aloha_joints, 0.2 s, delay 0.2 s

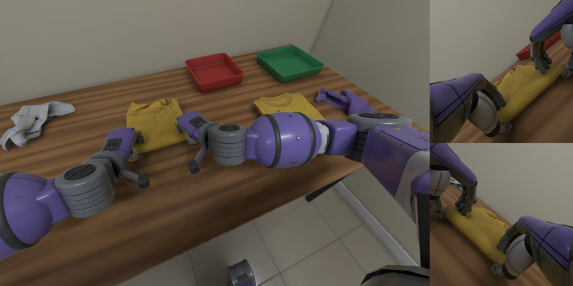R joints 78 48 -75 126 -2 -64 73, 519 -72 28, 41 11 -91, 87 24 42, 28, tips 15 25 124, 21 68 126, 4 68 125, -13 69 122. L joints 103 47 -103 125 -2 -65 93, 525 70 28, 41 -11 -91, -88 23 -42, 28, tips 15 -25 124, 21 -68 125, 4 -68 125, -13 -69 122. Torso joints 343. Base. Head -23 53. Camera 178 -28 434, 55 -23 -80, -38 -92 0
[1.804, 0.818, -1.806, 2.184, -0.037, -1.129, 1.621, 0.29, 0.015, -0.025, 0.124, 0.021, -0.068, 0.125, 0.004, -0.068, 0.125, -0.013, -0.069, 0.122, 1.354, 0.830, -1.307, 2.204, -0.041, -1.113, 1.271, 0.29, 0.015, 0.025, 0.124, 0.021, 0.068, 0.126, 0.004, 0.068, 0.125, -0.013, 0.069, 0.122, 0.343, 0.000, 0.000, 0.000, -0.394, 0.931]

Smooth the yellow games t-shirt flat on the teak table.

[1.767, 0.806, -1.808, 2.142, -0.075, -1.105, 1.635, 0.29, 0.015, -0.026, 0.124, 0.021, -0.068, 0.125, 0.004, -0.068, 0.125, -0.013, -0.069, 0.122, 1.328, 0.820, -1.310, 2.161, -0.072, -1.076, 1.282, 0.29, 0.015, 0.025, 0.125, 0.021, 0.068, 0.126, 0.004, 0.068, 0.125, -0.013, 0.069, 0.122, 0.343, 0.000, 0.000, 0.000, -0.395, 0.928]
